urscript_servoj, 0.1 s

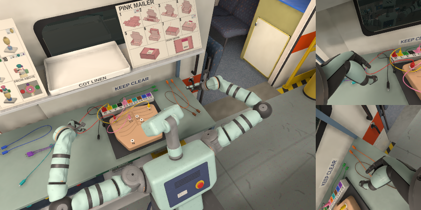R joints 82 125 -50 120 -64 48 -76, 548 -320 139, 48 84 -24, 38 -45 -81, 16, tips 13 19 105, 13 59 106, 5 37 63. L joints 120 123 -69 117 129 -74 76, 517 364 182, 18 -48 -86, -95 -32 -2, 16, tips 13 -19 104, 13 -59 105, 5 -37 62. Torso joints 57. Base. Camera -226 263 1096, 58 -27 -76, -44 -90 -2
servoj([1.4309, 2.1883, -0.8755, 2.0940, -1.1102, 0.8423, -1.3181]) # right
rq_move(204) # right
set_thumb([0.013, 0.019, 0.105]) # right
set_index([0.013, 0.059, 0.106]) # right
set_middle([0.005, 0.037, 0.063]) # right
servoj([2.0925, 2.1486, -1.1965, 2.0352, 2.2450, -1.2834, 1.3262]) # left
rq_move(204) # left
set_thumb([0.013, -0.019, 0.104]) # left
set_index([0.013, -0.059, 0.105]) # left
set_middle([0.005, -0.037, 0.062]) # left
set_torso([0.057])
set_base([0.000, 0.000, 0.0000])

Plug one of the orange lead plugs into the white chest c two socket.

servoj([1.3949, 2.1309, -0.8628, 2.0512, -1.0926, 0.8109, -1.1076]) # right
rq_move(203) # right
set_middle([0.005, 0.037, 0.062]) # right
servoj([2.1726, 2.2264, -1.2824, 1.9497, 2.3790, -1.3980, 1.1009]) # left
rq_move(205) # left
set_thumb([0.013, -0.020, 0.104]) # left
set_index([0.013, -0.060, 0.105]) # left
